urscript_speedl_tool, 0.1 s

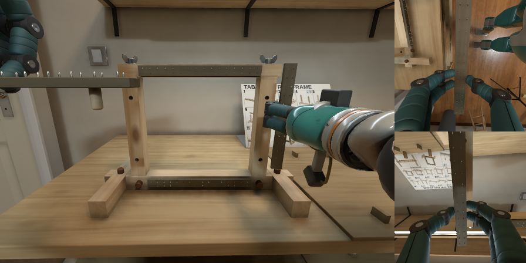R 169 51 329, 3 -1 100, -100 0 3, 17, tips 0 -17 145, 12 17 146, -12 17 146. L -166 -9 130, 0 100 1, -1 1 -100, 17, tips 0 18 145, 12 -17 146, -12 -16 147. Base. Head 0 15. Camera 266, 0 27 96, 100 0 0

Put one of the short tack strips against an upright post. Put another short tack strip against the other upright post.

speedl(in_tool([0.092, -0.008, 0.041, -0.03, -0.01, 0.00]), a=5) # right
rq_move(251) # right
set_thumb([0.000, 0.000, 0.000]) # right
set_index([0.000, 0.000, 0.000]) # right
set_middle([0.000, 0.000, 0.000]) # right
speedl(in_tool([-0.008, -0.099, 0.060, 0.82, -0.32, 0.58]), a=5) # left
rq_move(250) # left
set_thumb([0.000, 0.000, 0.000]) # left
set_index([0.000, 0.000, 0.000]) # left
set_middle([0.000, 0.000, 0.000]) # left
set_base([0.000, 0.000, 0.00])
set_head([0.00, 0.00])
